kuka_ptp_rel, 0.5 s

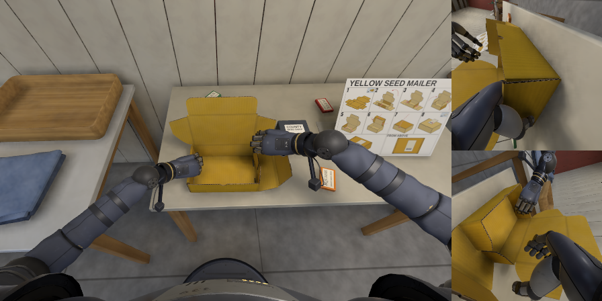R joints 28 50 -46 115 56 -44 -54, 511 -139 148, 60 1 -80, 2 100 3, 60, tips 15 9 124, 21 85 125, 4 84 126, -12 84 122, -28 84 110. L joints 10 35 -38 100 46 -31 -72, 514 128 27, 69 2 -72, -6 100 -2, 3, tips 15 -38 122, 21 -56 123, 3 -57 128, -13 -58 121, -27 -59 109. Torso joints 765. Base. Head 0 55. Camera 122 0 686, 57 0 -82, 0 -100 0

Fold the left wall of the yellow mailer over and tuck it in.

R: PTP_REL {A1 -1.02, A2 13.76, A3 5.42, A4 -8.14, A5 35.42, A6 0.93, A7 -24.57}
R: GRIP(61.9)
R: SET_little({little_x -0.9, little_y 2.7, little_z -1.0})
L: PTP_REL {A1 0.05, A2 0.03, A3 -0.04, A4 -0.07, A5 0.12, A6 0.05, A7 -0.06}
L: GRIP(0.0)
